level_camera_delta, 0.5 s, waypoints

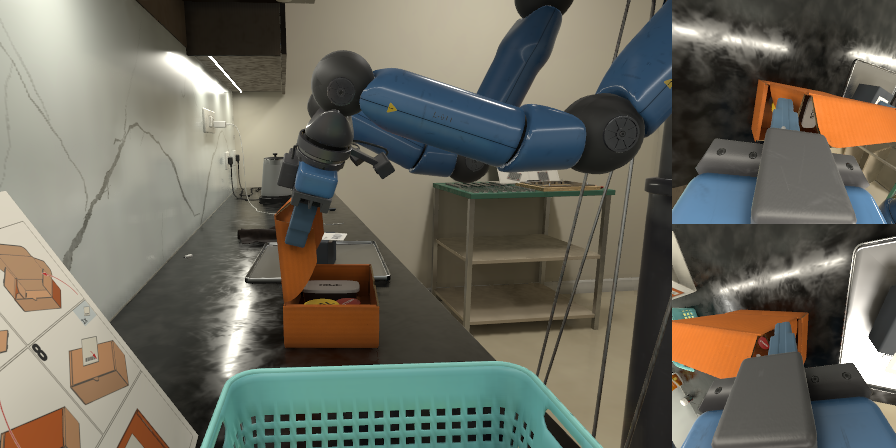R -75 134 867, -25 89 -38, -13 36 92, 0. L -58 135 637, -30 89 34, -1 -36 93, 0. Base. Camera 1167, 0 18 98, 100 1 0

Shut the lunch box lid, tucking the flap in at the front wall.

R539510500505509526501 L539511506490491524501 B500500500
